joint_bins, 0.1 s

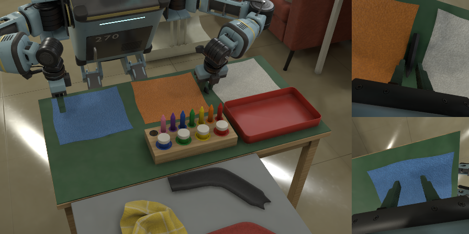R joints 123 68 -82 135 -86 95 158, 382 -281 830, 0 0 -100, -100 2 0, 46. L joints 117 56 -87 118 100 -97 -117, 402 253 780, -31 0 -95, 1 100 0, 26. Torso joints 278. Base. Camera 1518 -304 1731, -70 27 -67, 35 94 1

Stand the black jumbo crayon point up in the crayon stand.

128 128 128 128 128 128 128 107 128 128 128 128 128 128 128 59 128 128 128 128
